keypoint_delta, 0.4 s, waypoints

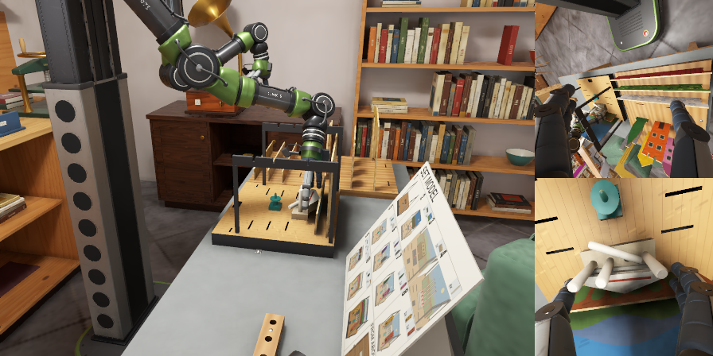R 121 461 1023, 1 100 0, 29 -1 96, 126, tips 0 -73 146, 12 71 146, -12 72 147. L -35 280 1502, -12 83 -55, 51 53 68, 126, tips 0 75 146, 12 -74 147, -12 -75 147. Base. Camera 529, 0 38 93, 100 0 0

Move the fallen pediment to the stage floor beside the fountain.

R500514500500499500500499500t500501501i500500500m500500500 L500500500t500500500i500500500m500500500 B500500500
